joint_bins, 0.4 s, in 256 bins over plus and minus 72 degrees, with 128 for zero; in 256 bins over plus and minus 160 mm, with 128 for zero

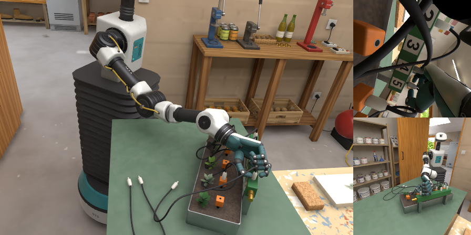R joints 65 15 49 -10 -32 -60, 793 -482 156, 51 -81 -29, 85 52 3, 9, tips 18 31 106, 18 65 108, 7 43 74, -10 40 66, -21 39 59. Torso joints 250. Base. Camera 787 -1110 701, -32 78 -54, 90 43 9

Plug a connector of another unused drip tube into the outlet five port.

131 128 129 132 119 124 21 128 128 128 128 127 128 128 128 128 128 128 128 128 128 128 128 128 128 128
